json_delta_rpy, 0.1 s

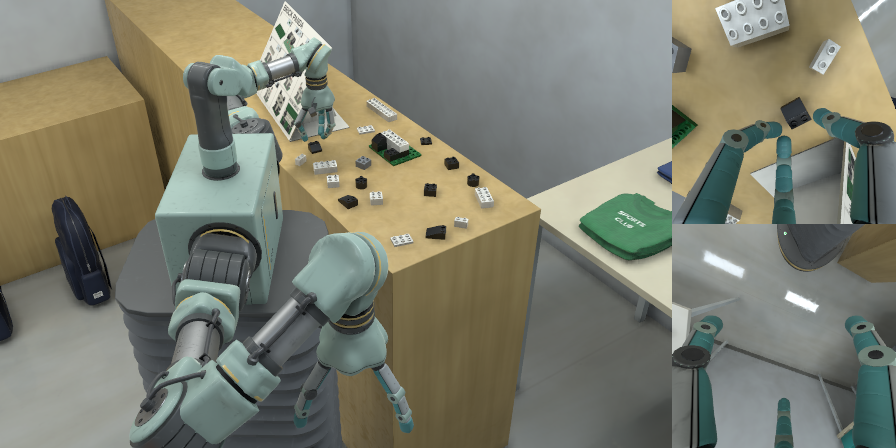R 277 -441 1246, 0 0 -100, 89 46 0, 142, tips 0 -82 147, 71 41 147, -71 41 147. L 129 728 1001, 0 0 -100, -90 -43 0, 29, tips 0 45 146, 10 -6 146, -10 -6 146. Base. Camera 328 -1118 2048, -7 80 -59, 100 5 -5

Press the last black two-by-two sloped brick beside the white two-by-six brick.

{"left": {"position": {"x": -0.7, "y": 0.4, "z": -0.2}, "rotation": {"roll": 0.2, "pitch": 0.0, "yaw": 0.2}}}
